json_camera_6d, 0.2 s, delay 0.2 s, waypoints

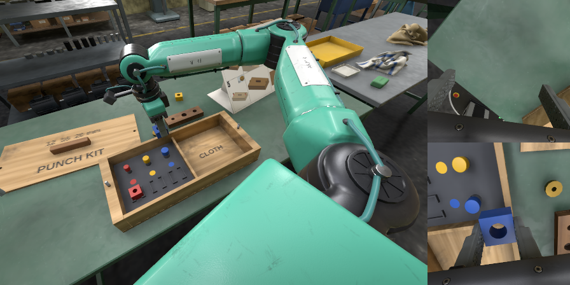R -168 -44 582, 6 67 74, -51 -62 60, 38. L -469 140 338, 0 66 75, 39 -69 61, 110. Base. Head -44 49. Camera 1326, 0 -66 -75
{"right": {"position": [-0.168, -0.044, 0.582], "rotation": [-0.858, 0.416, -0.301, -0.510, -0.618, 0.599], "gripper": 0.038}, "left": {"position": [-0.469, 0.140, 0.338], "rotation": [-0.920, -0.292, 0.260, 0.391, -0.692, 0.607], "gripper": 0.110}, "base": [0.000, 0.000, 0.000], "head": [-0.759, 0.851]}

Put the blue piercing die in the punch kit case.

{"right": {"position": [-0.141, 0.004, 0.546], "rotation": [-0.853, 0.426, -0.302, -0.516, -0.597, 0.614], "gripper": 0.000}, "left": {"position": [-0.469, 0.140, 0.338], "rotation": [-0.920, -0.293, 0.259, 0.391, -0.691, 0.608], "gripper": 0.110}, "base": [0.000, 0.000, 0.000], "head": [-0.757, 0.850]}
